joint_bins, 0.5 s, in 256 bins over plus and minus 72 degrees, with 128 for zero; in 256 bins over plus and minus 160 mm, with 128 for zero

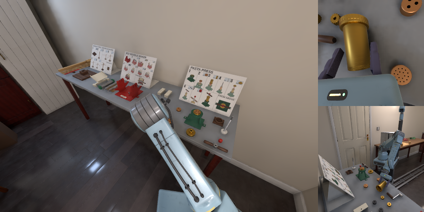R joints -53 51 -35 105 -142 17 -2, 656 226 38, 80 -11 -59, -14 -99 0, 62. Torso joints 495. Base. Camera 24 195 641, 75 9 -65, 12 -99 0

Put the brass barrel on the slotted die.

128 130 128 127 130 128 128 218 128 128 128 128
